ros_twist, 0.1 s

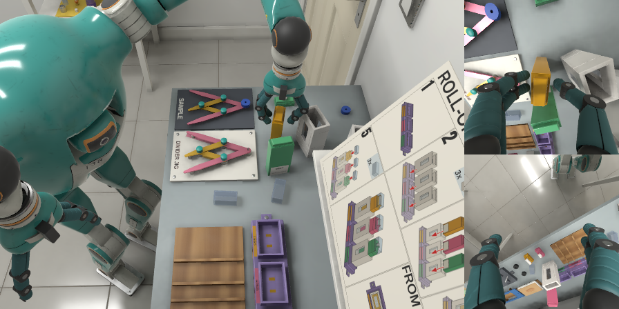R 340 -278 210, 0 0 -100, 0 100 0, 126, tips 0 -75 146, 12 74 147, -12 74 147. L 497 244 104, 0 0 -100, 95 32 0, 37, tips 0 28 145, 12 -27 147, -12 -26 146. Base. Camera 707 -352 823, -29 50 -81, 87 49 -1

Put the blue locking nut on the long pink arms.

right_twist: {linear: {x: 0.000, y: 0.000, z: 0.000}, angular: {x: 0.00, y: 0.00, z: 0.00}}
right_gripper: {position: 0.126}
right_thumb: {thumb_x: 0.000, thumb_y: 0.000, thumb_z: 0.000}
right_index: {index_x: 0.000, index_y: 0.000, index_z: 0.000}
right_middle: {middle_x: 0.000, middle_y: 0.000, middle_z: 0.000}
left_twist: {linear: {x: 0.000, y: 0.000, z: 0.000}, angular: {x: 0.00, y: 0.00, z: 0.00}}
left_gripper: {position: 0.027}
left_thumb: {thumb_x: 0.000, thumb_y: 0.000, thumb_z: 0.000}
left_index: {index_x: 0.000, index_y: 0.000, index_z: 0.000}
left_middle: {middle_x: 0.000, middle_y: 0.000, middle_z: 0.000}
cmd_vel: {linear: {x: 0.000, y: 0.000}, angular: {z: 0.00}}
